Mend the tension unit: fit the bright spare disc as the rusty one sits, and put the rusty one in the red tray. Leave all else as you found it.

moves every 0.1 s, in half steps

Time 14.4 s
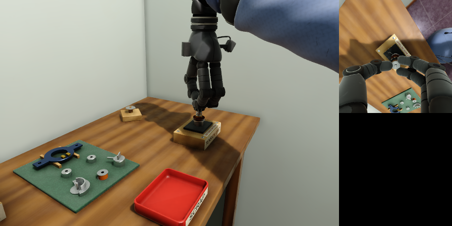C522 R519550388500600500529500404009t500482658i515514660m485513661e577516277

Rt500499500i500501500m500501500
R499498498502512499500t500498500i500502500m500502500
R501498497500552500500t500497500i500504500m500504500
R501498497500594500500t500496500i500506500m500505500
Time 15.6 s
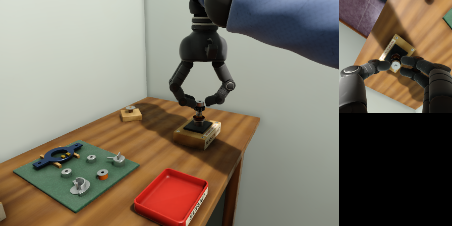C522 R520550388500600500400500507022t500477659i515522660m485522660e595517287

R498496496500618500500
R498496496498618501500
R498496496499620503500e517480543
R498498496498620501500
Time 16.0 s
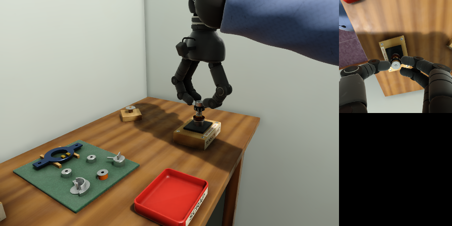C522 R519550387500600500442500581022t500477659i515522660m485522660e600514295

R499496498500620500500
R497496499500618500500
R496496497498610501500
R496496497499600503500e497494512
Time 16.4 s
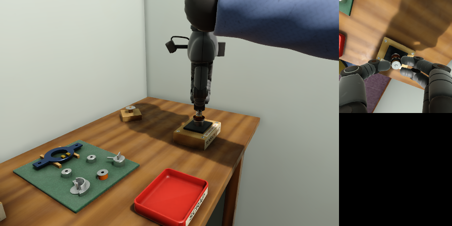C522 R519550387500600500524500597022t500477659i515522660m485522660e604509304

R499496498501596502500e493502499
R498498496500594500500e491502495
R497494499500594500500e491498500
R497496499500596500500e491500500
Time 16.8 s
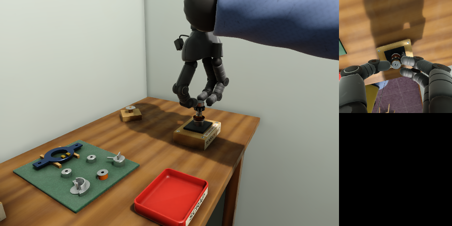C522 R519550387500600500581500558022t500477659i515522660m485522660e604509304

R497496499500596500500e493500499
R499498498501596502500e493500499
R499498498501596502500e493498499
R499498498500594500500e494498501
